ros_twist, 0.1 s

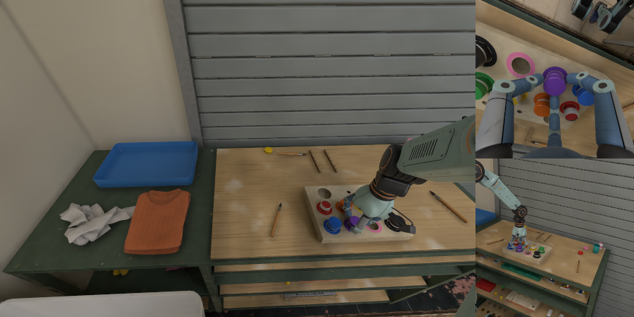R 346 -170 75, 2 -1 -100, 15 99 -1, 41, tips 0 -28 146, 26 15 146, -24 13 145. Base. Camera 63 206 622, 73 -3 -69, -5 -100 0

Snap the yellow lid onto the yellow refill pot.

twist: {linear: {x: 0.043, y: 0.019, z: 0.072}, angular: {x: 0.08, y: -0.09, z: 0.00}}
gripper: {position: 0.045}
thumb: {thumb_x: 0.000, thumb_y: 0.000, thumb_z: 0.000}
index: {index_x: 0.000, index_y: 0.000, index_z: 0.000}
middle: {middle_x: -0.016, middle_y: 0.004, middle_z: 0.011}
cmd_vel: {linear: {x: 0.000, y: 0.000}, angular: {z: 0.00}}
